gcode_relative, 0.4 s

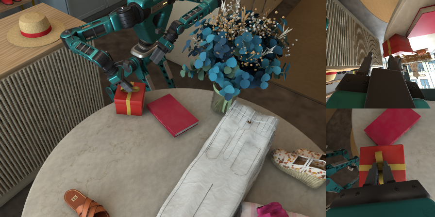R 271 -467 907, 44 36 -82, 63 -77 1, 17. L 245 -232 932, -19 -69 -70, 82 -51 27, 46. Camera 964 -1194 1800, -39 58 -72, 81 59 4

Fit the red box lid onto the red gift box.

T1 G91 G1 X-10.4 Y21.1 Z-2.5 A0.0 B0.0 C0.6 S0.0
T2 G91 G1 X1.4 Y-34.6 Z-36.9 A-8.9 B9.6 C11.7 S46.1
